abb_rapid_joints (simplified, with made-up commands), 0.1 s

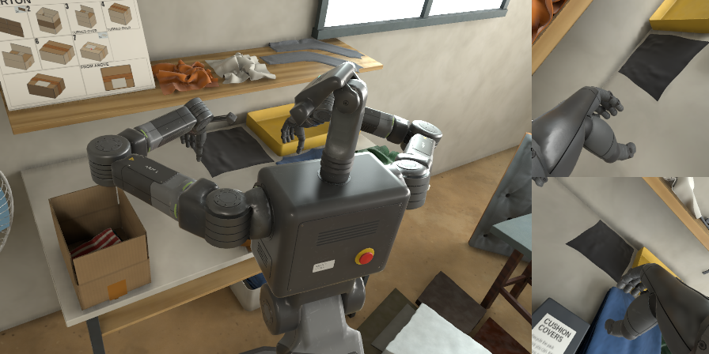R joints 78 49 -72 113 57 -77 51, 500 -169 1003, 0 0 -100, 98 20 0, 57, tips 15 11 124, 21 83 125, 4 83 125, -13 84 121, -28 86 110. L joints 90 40 -89 99 59 -68 57, 557 141 987, 0 0 -100, -99 15 0, 58, tips 15 -10 124, 21 -83 125, 4 -83 125, -12 -84 122, -28 -86 109. Torso joints 309. Base. Camera -616 457 1805, 72 -35 -60, -37 -92 10
T_ROB_R: MoveAbsJ [78.5,49.2,-71.6,113.1,56.7,-77.0,50.9], v10, fine, tool0;
T_ROB_R: g_MoveTo 57.1;
T_ROB_R: Set_thumb [15.1,10.8,124.1];
T_ROB_R: Set_index [21.4,82.9,125.5];
T_ROB_R: Set_middle [3.7,82.8,125.3];
T_ROB_R: Set_ring [-12.9,83.9,121.1];
T_ROB_R: Set_little [-27.6,86.2,109.6];
T_ROB_L: MoveAbsJ [90.3,40.2,-89.1,99.2,58.6,-67.7,56.7], v10, fine, tool0;
T_ROB_L: g_MoveTo 58.0;
T_ROB_L: Set_thumb [14.8,-10.1,124.1];
T_ROB_L: Set_index [21.0,-83.0,124.9];
T_ROB_L: Set_middle [4.1,-83.1,125.0];
T_ROB_L: Set_ring [-12.4,-83.7,121.6];
T_ROB_L: Set_little [-28.0,-86.0,108.9];
Set_torso [308.8];
Set_base [0.0,0.0,0.0];

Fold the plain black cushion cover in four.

T_ROB_R: g_MoveTo 57.0;
T_ROB_R: Set_thumb [15.2,11.3,124.0];
T_ROB_R: Set_index [21.4,82.2,125.5];
T_ROB_R: Set_middle [3.7,83.0,125.3];
T_ROB_R: Set_ring [-12.9,84.1,121.1];
T_ROB_R: Set_little [-27.5,86.2,109.6];
T_ROB_L: MoveAbsJ [88.4,37.9,-89.6,95.4,57.3,-65.8,56.0], v200, fine, tool0;
T_ROB_L: g_MoveTo 58.2;
T_ROB_L: Set_thumb [15.0,-9.8,124.0];
T_ROB_L: Set_index [21.0,-83.2,124.9];
T_ROB_L: Set_ring [-12.4,-83.8,121.6];
T_ROB_L: Set_little [-27.9,-86.2,108.8];
